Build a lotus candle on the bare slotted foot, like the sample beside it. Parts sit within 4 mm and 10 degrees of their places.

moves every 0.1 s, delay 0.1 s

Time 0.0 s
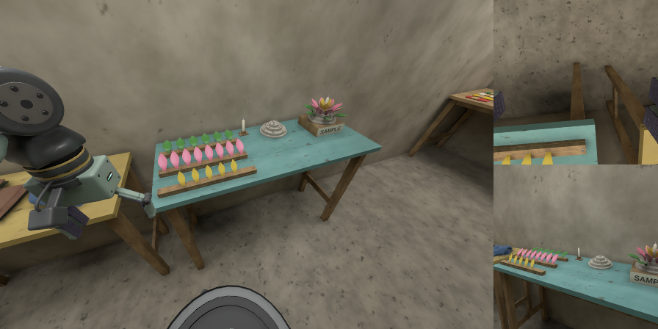C541 R435577294500600500403500475120e421545210

hold
B503499500
B510497500
B520494500
B531491500
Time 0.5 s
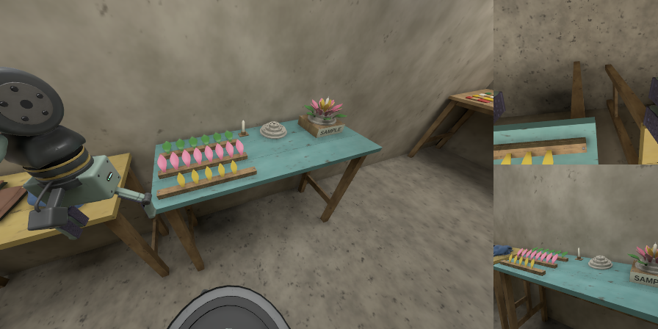C541 R435577295500600500403500475120e421545209

B541489500
B550486499
B556484499
B561482499
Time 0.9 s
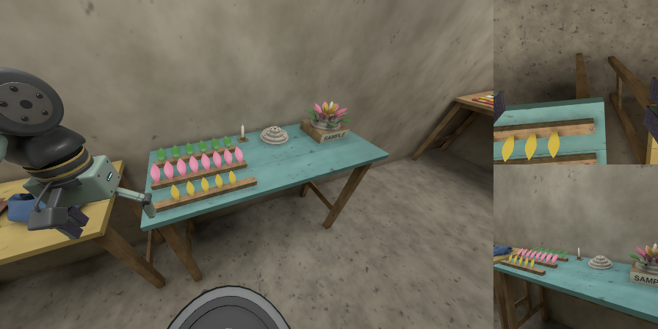C541 R435577294500600500403500475120e421545207

B565481500
B567481500
B568481500
B568481499
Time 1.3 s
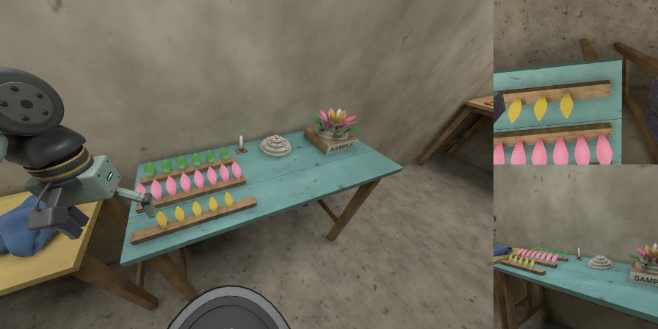C541 R435577294500600500403500475120e421545206

B565482499
B561483499
B553484500
B546486500
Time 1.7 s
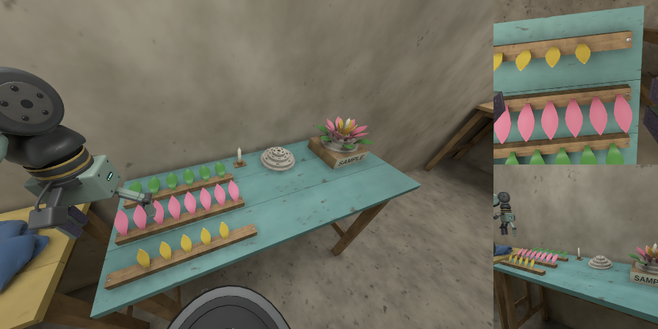C541 R435577294500600500403500475120e421545207

B539489500
B529492500
B519495500
hold
